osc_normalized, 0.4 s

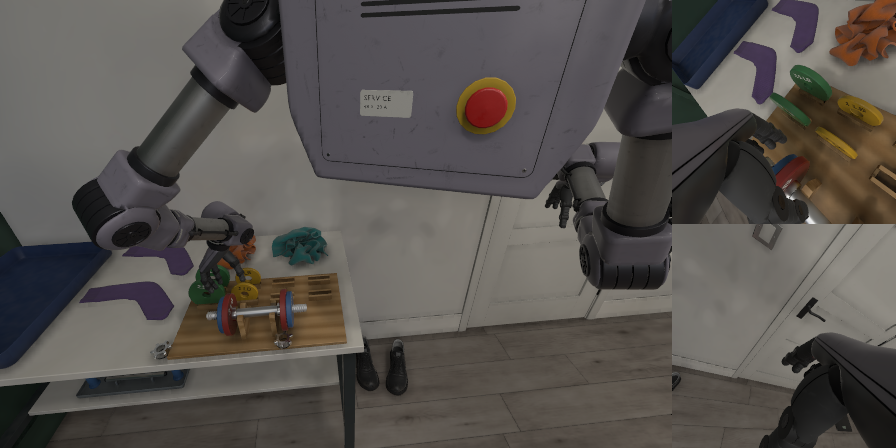R 531 -362 1147, 0 0 -100, 100 0 0, 96, tips 15 -12 123, 26 105 124, 5 106 125, -16 106 122, -40 102 103. L 181 510 981, 4 -37 -93, 9 -92 38, 79, tips 15 -10 124, 26 -102 125, 5 -106 125, -16 -107 122, -35 -81 110. Base. Camera -405 -18 1590, 82 28 -51, 31 -95 -2

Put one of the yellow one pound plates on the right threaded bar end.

[0.000, 0.000, 0.000, 0.000, 0.000, 0.000, -1.00, 0.000, 0.000, 0.000, 0.000, 0.000, 0.000, 0.000, 0.000, 0.000, 0.000, 0.000, 0.000, 0.000, 0.000, 0.000, 0.228, 0.081, -0.001, 0.031, -0.010, -0.450, -0.38, 0.000, -0.056, -0.003, 0.001, 0.011, 0.003, 0.000, 0.000, 0.000, 0.000, 0.000, 0.000, -0.010, -0.039, -0.011, 0.000, 0.000, 0.000]
